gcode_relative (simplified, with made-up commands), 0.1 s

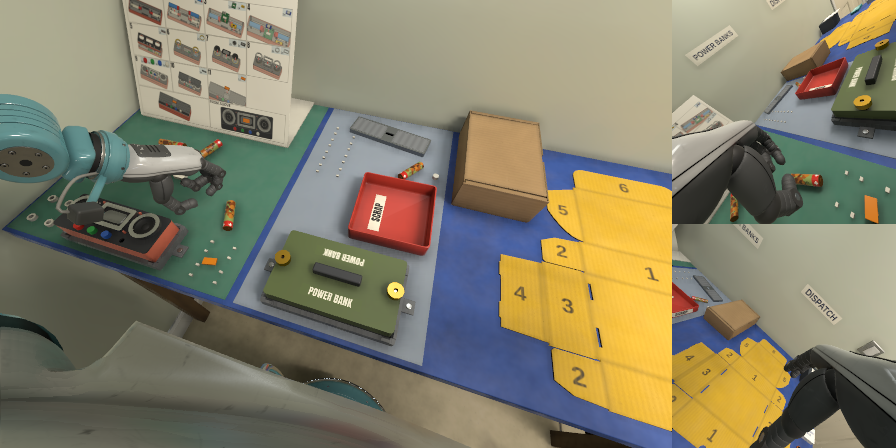R 314 -453 313, 0 0 -100, 100 0 0, 96, tips 15 -12 123, 21 106 124, 4 106 125. L 370 330 87, 4 -6 -100, -88 47 -7, 8, tips 18 -30 106, 18 -64 108, 6 -43 74. Base. Head 18 57. Camera 158 22 469, 52 17 -84, 31 -95 0

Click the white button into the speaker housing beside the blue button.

T2 G91 G1 X14.2 Y-19.9 Z0.0 A0.0 B-0.3 C2.4 S8.4
